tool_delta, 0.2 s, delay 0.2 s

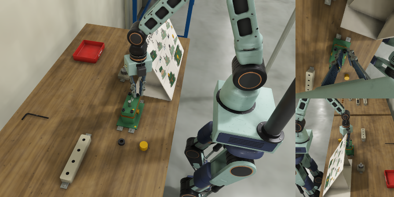R -18 720 727, 0 100 0, 94 0 34, 19. Base. Camera 822, 3 72 69, 100 -3 0

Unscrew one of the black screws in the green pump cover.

R499500500500500594500 B500500500
